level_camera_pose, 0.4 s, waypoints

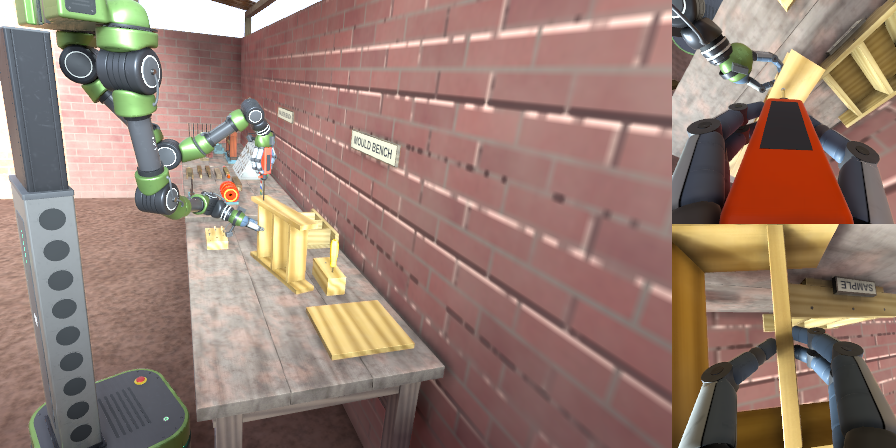R -269 594 1664, 66 49 57, -65 0 76, 11, tips 0 -14 143, 12 15 147, -12 14 146. L -256 350 1674, 1 100 0, 53 -1 85, 35, tips 0 26 144, 12 -27 146, -12 -26 146. Base. Camera 745, 3 31 95, 100 -8 0
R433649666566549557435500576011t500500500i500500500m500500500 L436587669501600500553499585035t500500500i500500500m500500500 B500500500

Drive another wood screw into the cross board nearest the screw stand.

R433649665566549557434500576000t500525487i500472485m500473486 L436592669500600500555500584020t500468486i500527491m500526491
